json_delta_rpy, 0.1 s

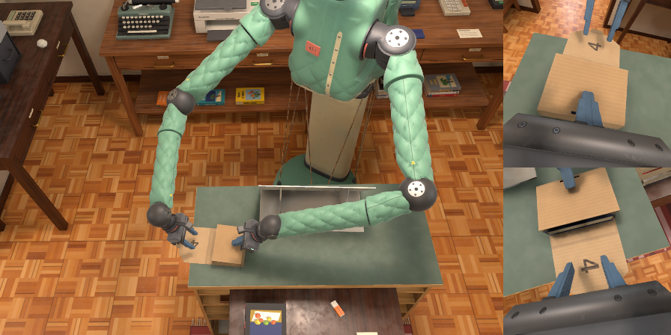R 918 -136 905, -20 41 -89, 90 45 0, 50. L 843 14 905, 31 -61 -73, -89 -45 0, 0. Base. Camera 1408 502 2451, -48 -33 -82, -53 85 -3

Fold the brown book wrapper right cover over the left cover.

{"right": {"position": {"x": 4.5, "y": -9.8, "z": -1.6}, "rotation": {"roll": -3.5, "pitch": -1.7, "yaw": 0.1}}, "left": {"grip": 0.01}}
